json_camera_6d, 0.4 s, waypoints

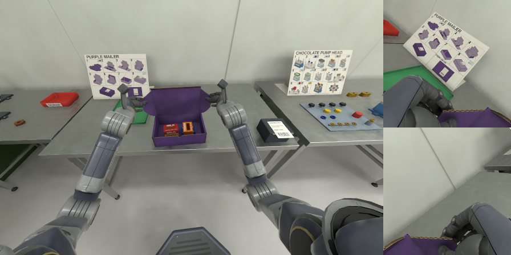R 79 -143 624, -64 -17 75, 71 -51 49, 0, tips 16 43 121, 21 56 124, 4 58 124, -12 59 122, -27 56 109. L -220 -121 601, 48 -26 84, 84 39 -37, 0, tips 16 -42 122, 21 -55 125, 4 -57 126, -13 -61 121, -27 -53 109. Base. Head -6 45. Camera 1328, 0 -71 -70
{"right": {"position": [0.079, -0.143, 0.624], "rotation": [-0.300, -0.840, -0.452, 0.707, -0.514, 0.486], "gripper": 0.000, "thumb": [0.016, 0.043, 0.121], "index": [0.021, 0.056, 0.124], "middle": [0.004, 0.058, 0.124], "ring": [-0.012, 0.059, 0.122], "little": [-0.027, 0.056, 0.109]}, "left": {"position": [-0.220, -0.121, 0.601], "rotation": [0.236, -0.882, -0.407, 0.843, 0.395, -0.366], "gripper": 0.000, "thumb": [0.016, -0.042, 0.122], "index": [0.021, -0.055, 0.125], "middle": [0.004, -0.057, 0.126], "ring": [-0.013, -0.061, 0.121], "little": [-0.027, -0.053, 0.109]}, "base": [0.000, 0.000, 0.000], "head": [-0.102, 0.779]}

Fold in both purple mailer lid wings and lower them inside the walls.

{"right": {"position": [0.039, -0.117, 0.610], "rotation": [-0.240, -0.849, -0.471, 0.813, -0.440, 0.380], "gripper": 0.000, "thumb": [0.017, 0.048, 0.120], "index": [0.020, 0.050, 0.122], "middle": [0.004, 0.055, 0.123], "ring": [-0.012, 0.056, 0.121], "little": [-0.027, 0.056, 0.109]}, "left": {"position": [-0.174, -0.102, 0.593], "rotation": [0.174, -0.884, -0.434, 0.922, 0.301, -0.243], "gripper": 0.000, "thumb": [0.016, -0.050, 0.120], "index": [0.020, -0.048, 0.122], "middle": [0.004, -0.053, 0.124], "ring": [-0.012, -0.060, 0.121], "little": [-0.027, -0.054, 0.109]}, "base": [0.000, 0.000, 0.000], "head": [-0.100, 0.778]}
